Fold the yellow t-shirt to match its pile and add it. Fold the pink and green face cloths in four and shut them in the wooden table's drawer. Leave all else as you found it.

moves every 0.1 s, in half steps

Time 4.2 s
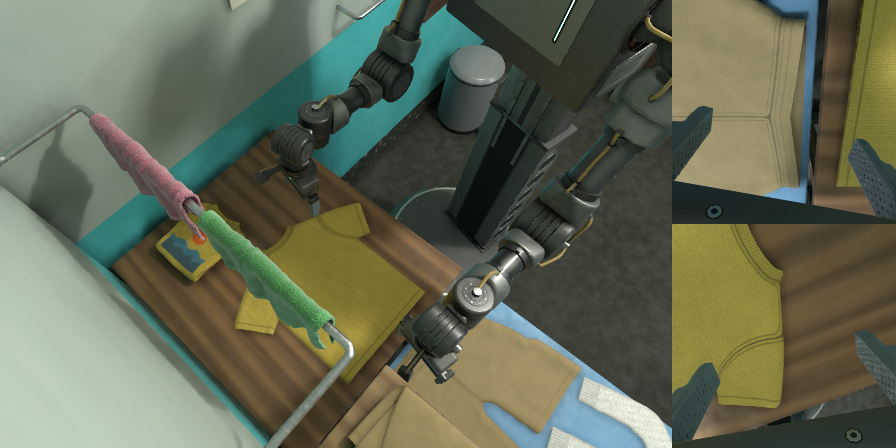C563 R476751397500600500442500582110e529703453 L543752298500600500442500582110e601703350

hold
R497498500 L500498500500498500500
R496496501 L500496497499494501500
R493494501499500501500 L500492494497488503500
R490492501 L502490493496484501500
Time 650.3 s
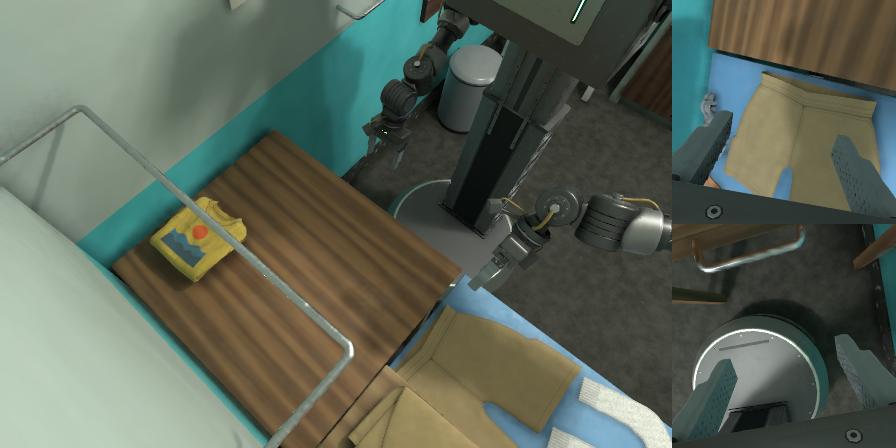C563 R531780445485597479427504568080e585699513 L572725331446576463552564556080e671670320

hold
hold
hold
hold
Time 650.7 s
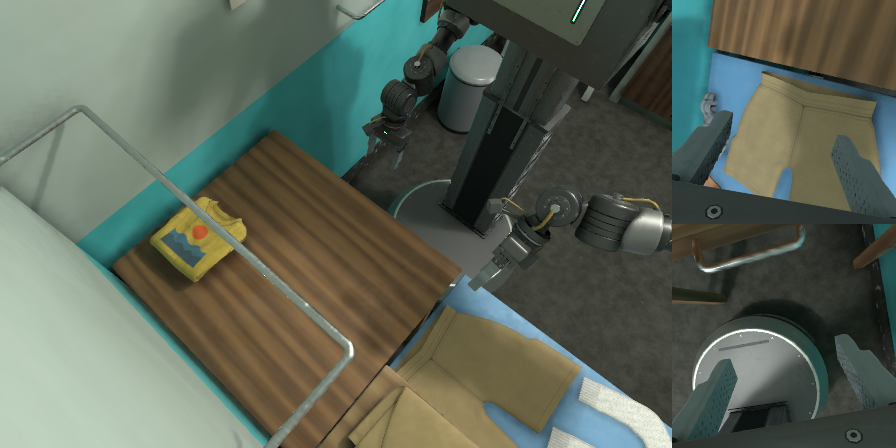C563 R531780445485597479427504568080e585699513 L572725330446576463552564556080e671670320

hold
hold
hold
hold
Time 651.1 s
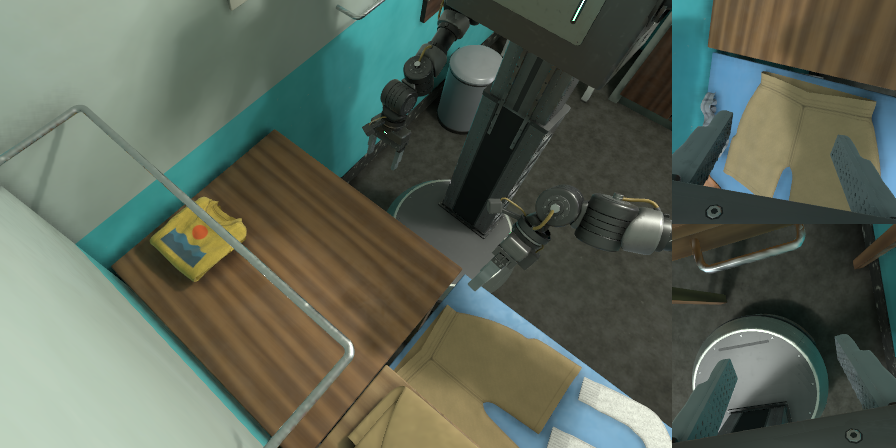C563 R531780445485597479427504568080e585699513 L572725331446576463552564556080e671670320

done
